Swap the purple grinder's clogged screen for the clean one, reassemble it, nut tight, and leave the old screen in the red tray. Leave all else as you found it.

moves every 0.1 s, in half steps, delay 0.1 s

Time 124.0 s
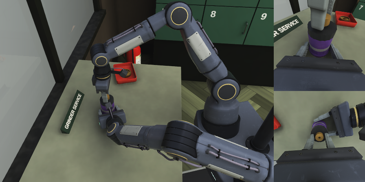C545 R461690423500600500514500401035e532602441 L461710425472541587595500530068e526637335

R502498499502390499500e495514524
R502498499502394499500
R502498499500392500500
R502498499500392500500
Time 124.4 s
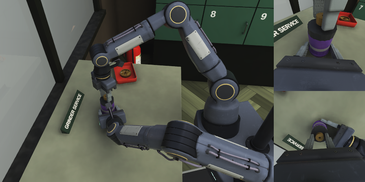C545 R461690423500600500580500440035e532604446 L461710425472542587595500530068e526637335

R502500499500390500500
R503500497500394500500
R504498498500394500500
R502498499502392499500
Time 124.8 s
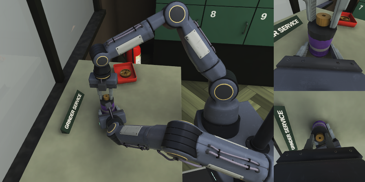C545 R462690423500600500599500513035e531606449 L461710425472542587595500530068e526637335

R502498499502390499500
R502498499500392500500e494520522
R502498499500392500500
R502498499500394500500
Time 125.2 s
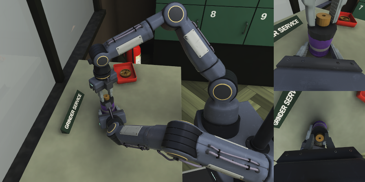C545 R461690423500600500560500580035e531610453 L461710425472542587595500530068e526637335

R501498497500392500500
R502500499500390500500
R504500498500398500500
R504498498500434500500
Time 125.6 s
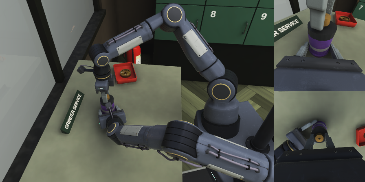C545 R461690423500600500489500599035e530612457 L461710425472542587595500530068e526637335

R501498497500474500500
R502498499500496500500
R502498499500500500465
hold
hold
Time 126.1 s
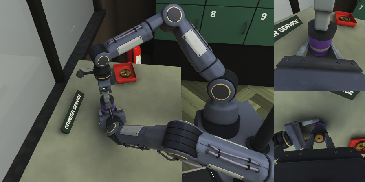C545 R461690423500600500477500597035e530613457 L461710425472542587595500530068e526637335

hold
hold
hold
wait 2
R502498499500540500500
